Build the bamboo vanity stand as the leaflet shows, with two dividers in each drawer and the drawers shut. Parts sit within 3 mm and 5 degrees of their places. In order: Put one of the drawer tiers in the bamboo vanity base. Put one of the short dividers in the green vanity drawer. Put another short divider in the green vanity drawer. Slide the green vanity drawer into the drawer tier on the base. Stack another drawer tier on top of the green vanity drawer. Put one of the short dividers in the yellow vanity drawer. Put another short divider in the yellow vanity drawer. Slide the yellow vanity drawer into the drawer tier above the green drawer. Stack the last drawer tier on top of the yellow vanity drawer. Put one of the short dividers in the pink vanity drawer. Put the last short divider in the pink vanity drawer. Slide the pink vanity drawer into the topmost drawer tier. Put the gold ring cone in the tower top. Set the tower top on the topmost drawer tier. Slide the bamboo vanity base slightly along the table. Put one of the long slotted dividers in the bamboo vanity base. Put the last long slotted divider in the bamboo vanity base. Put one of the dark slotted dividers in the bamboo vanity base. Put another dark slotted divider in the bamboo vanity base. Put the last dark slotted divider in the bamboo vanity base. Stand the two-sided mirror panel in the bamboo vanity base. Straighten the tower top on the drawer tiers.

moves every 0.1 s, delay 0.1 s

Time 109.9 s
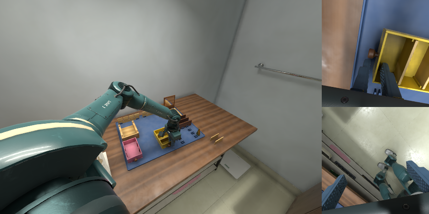C534 R609554248500600499500499400110e605496174 L519651371500600501457499590014e463552347 E540534

hold
hold
hold
L500498500
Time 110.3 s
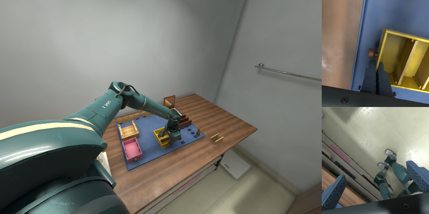C534 R609554248500600499500499400110e605496174 L519651371500600501457499590002e463552347 E540534

L500489500
L498477501
L489467506500501500500
L478462513500502500500
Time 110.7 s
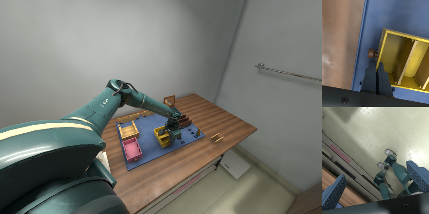C534 R609554248500600499500499400110e605496174 L518644371500600501457499590002e458547347 E540534

L465468521500503500500
L455478526499504500500
L451482527499504500500
L450482526500504501500
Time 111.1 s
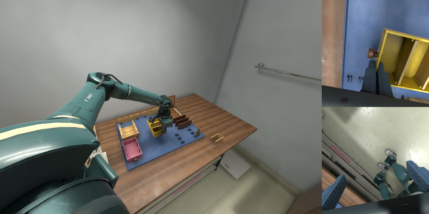C534 R609554248500600499500499400110e605496174 L502632381501600500461500592002e442543345 E540534

L448485523501505501500
L446488521501505500500e470497489
L444490519500504500500e472496488
L444491516500504500500
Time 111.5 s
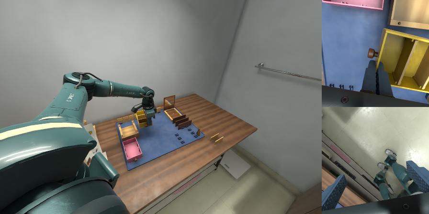C534 R609554248500600499500499400110e605496174 L478625392501600501468499595002e428541340 E540534

L443491512500504501500
L443491510500505501500
L442491508500505500500
L442492506500504500500
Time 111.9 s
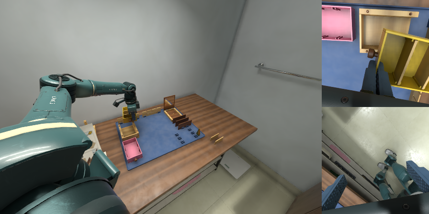C534 R609554248500600499500499400110e605496174 L452621397501600500475500597002e416542333 E540534

L443492504500504501500
L445492501500504501500
L452493500501504500500
L460495499501503500500
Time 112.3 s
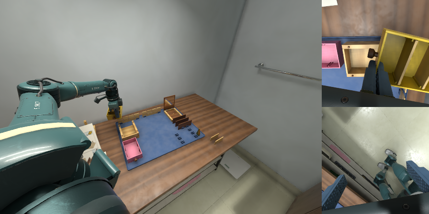C534 R609554248500600499500499400110e605496174 L425617398501600501481500598002e408544327 E540534

L471496499500502501500
L481497500
L491498501
L497500500
